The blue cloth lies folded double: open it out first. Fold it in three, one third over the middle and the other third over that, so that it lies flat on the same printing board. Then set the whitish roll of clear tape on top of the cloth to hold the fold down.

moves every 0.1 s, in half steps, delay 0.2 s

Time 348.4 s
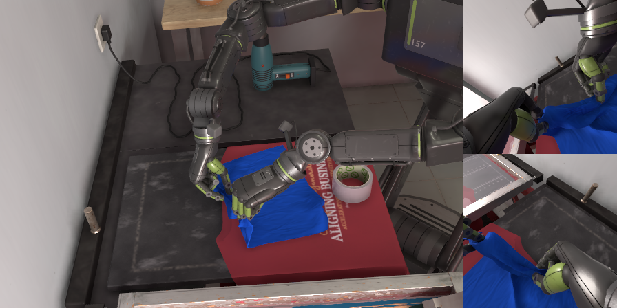C541 R477723466555581483420546461000t516539623i517557625m507544565r491541557l479540552e496659557 L488710438473596492592528526000t516467624i518449626m507455563r490457556l478458551e599660436

R536466503484494492500r499501499 L523494502
R544472505484494492500i502487495r500502499 L531496505
R551484504485494493500 L533500504
R552496502487494494500 L533506504
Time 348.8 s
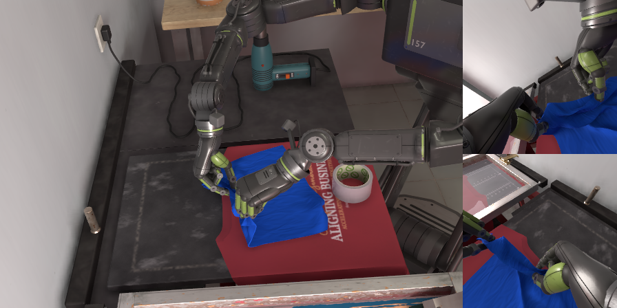C541 R482718467559578478423545454000t516539623i517557625m507545563r490542556l478541551e495659562 L490709439473596492592528526000t516467624i518449626m507455563r490457556l478458551e601660433

R547504502491494496500 L530510501
R539508502495496497500 L526508501
R522504499496498498500 L515504500
R509500500 L506500501
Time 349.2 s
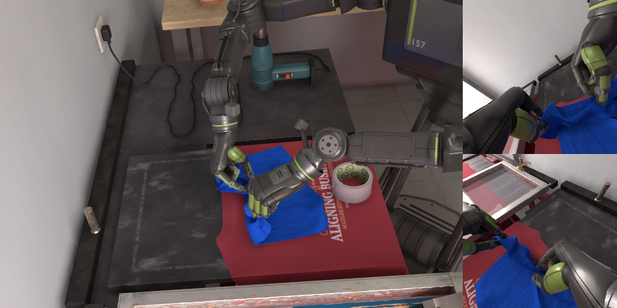C541 R492717467563573474427543447000t517539623i517557625m507545563r490543556l478542551e495660568 L497710439473596492592528526000t516467624i518449626m507455563r490457556l478458551e607661429

hold
hold
hold
hold
hold
